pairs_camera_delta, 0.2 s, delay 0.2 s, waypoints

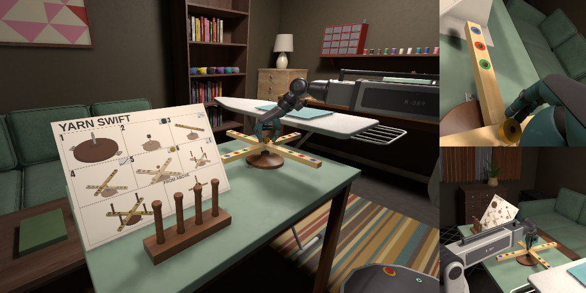R 192 -30 925, 1 93 37, -99 -4 11, 38, tips 15 21 122, 23 74 123, 7 74 122, -8 31 79, -18 32 70. Base. Camera 400, 0 -93 -36

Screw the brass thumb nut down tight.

position x=-1 y=-1 z=+1 rotation rx=-0.4 ry=-27.4 rz=-9.9 grip=+1 thumb thumb_x=+0 thumb_y=+0 thumb_z=+0 index index_x=+0 index_y=+0 index_z=+0 middle middle_x=+0 middle_y=+1 middle_z=+0 ring ring_x=+0 ring_y=+0 ring_z=-1 little little_x=+0 little_y=+0 little_z=+0 | base forward=+0 left=+0 turn_left=+0.0
